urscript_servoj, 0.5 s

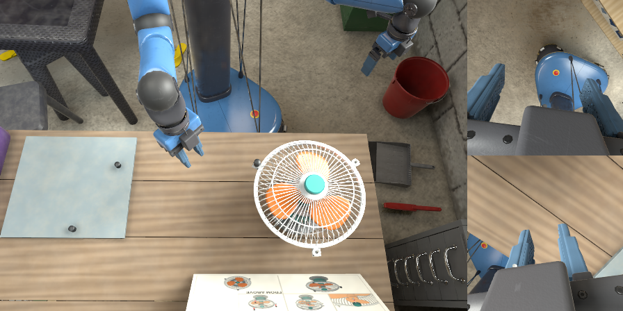R joints 9 7 115 9 -109 -30, 500 -248 156, 24 12 -96, 41 -91 -1, 32. L joints 25 0 115 0 -114 -12, 388 360 102, 0 0 -100, 23 -97 0, 94. Torso joints 778. Base. Camera 826 -278 918, -35 15 -92, 36 93 2
servoj([0.1581, 0.1212, 2.0011, 0.1621, -1.8951, -0.5149]) # right
rq_move(168) # right
servoj([0.4384, -0.0062, 1.9998, 0.0004, -1.9929, -0.2011]) # left
rq_move(0) # left
set_torso([0.778])
set_base([0.000, 0.000, 0.0000])

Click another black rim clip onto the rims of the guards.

servoj([0.3752, 0.0601, 1.9400, 0.0350, -1.8917, -0.2362]) # right
set_base([0.000, 0.000, -0.0004])
